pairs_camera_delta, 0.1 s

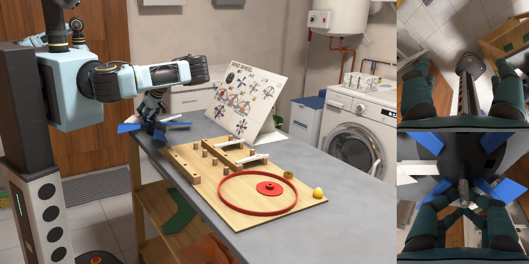R -235 -67 1496, -42 68 60, -64 25 -73, 7, tips 18 -12 130, 19 11 131, -19 7 129, -19 -4 130. L -554 -285 1606, 0 93 37, 99 5 -11, 112, tips 19 66 131, 19 -66 131, -19 -66 131, -19 66 131. Base. Camera 553, 0 -93 -37

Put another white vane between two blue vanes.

R: position x=+0 y=+1 z=+0 grip=+7 thumb thumb_x=+0 thumb_y=-4 thumb_z=+0 index index_x=+0 index_y=+5 index_z=+0 middle middle_x=+0 middle_y=+5 middle_z=+0 ring ring_x=+0 ring_y=-5 ring_z=+0 | L: position x=+0 y=+0 z=+0 | base forward=+0 left=+0 turn_left=+0.0
